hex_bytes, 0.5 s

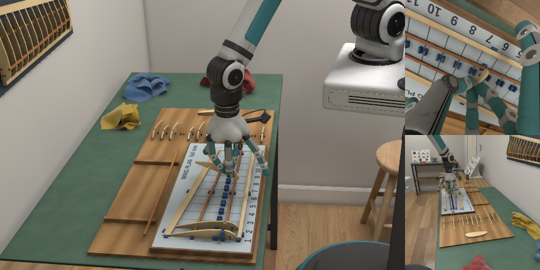R 29 748 1279, 0 100 1, -61 1 -79, 2, tips 0 -7 146, 89 -29 145, 6 8 146, -6 8 147, -95 -31 143. Base. Camera 840, -2 46 89, 100 5 0

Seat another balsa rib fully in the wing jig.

AC9C9E83581380135BFFF800800800800800800800800800800800800800800800800800800
